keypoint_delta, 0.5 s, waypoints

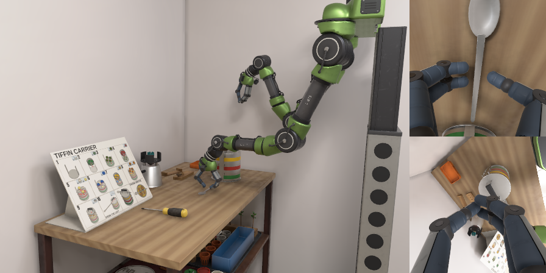R 197 100 1953, -24 97 11, 62 23 -75, 0, tips 0 -5 145, 12 4 146, -12 5 146. L 25 511 1667, 3 100 -2, -91 3 41, 25, tips 0 22 130, 12 -20 131, -12 -20 131. Base. Camera 1342, 0 15 99, 100 -2 0

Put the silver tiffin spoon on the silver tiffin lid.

R500500500t500501500i500499499m500498499 L500510500504500499496500503t500498500i500502500m500502500 B500500500
